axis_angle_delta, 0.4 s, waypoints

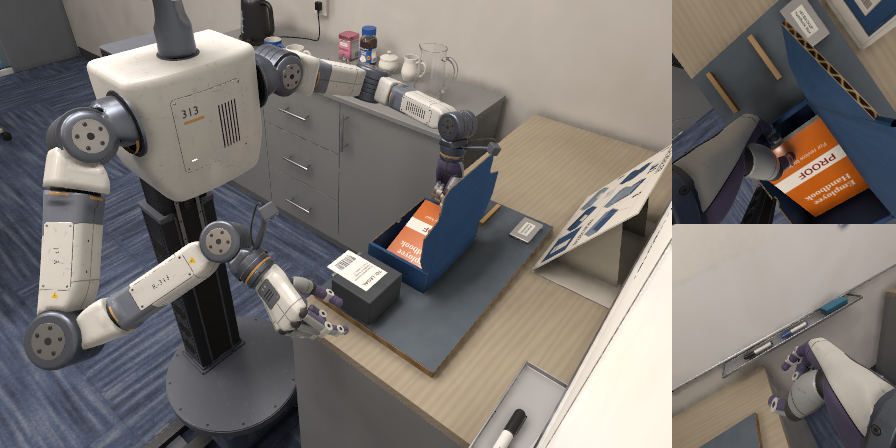R 552 -85 1057, 54 66 -53, 78 -63 0, 27, tips 15 18 124, 16 76 125, 6 43 74, -10 40 66, -21 39 59. L 441 429 926, 9 -73 -68, -2 -68 73, 0, tips 22 -45 122, 14 -71 126, 7 -45 63, -10 -43 56, -22 -42 51. Camera 892 -464 1663, -52 57 -63, 73 68 1

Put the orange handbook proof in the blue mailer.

right position: 0.0 0.0 0.0; gripper: 2.7; thumb: 0.0 0.0 0.0; index: 0.0 0.0 0.0; middle: 0.1 0.0 0.0; ring: 0.0 0.0 0.0; little: -0.1 0.0 0.0
left position: -0.1 2.5 1.4; rotation: 0.99 -0.09 0.08 0.2; gripper: 2.5; thumb: -0.3 2.8 0.2; index: 0.1 -1.8 -0.1; middle: 0.0 0.1 0.5; ring: 0.0 0.2 0.4; little: 0.1 0.2 0.3
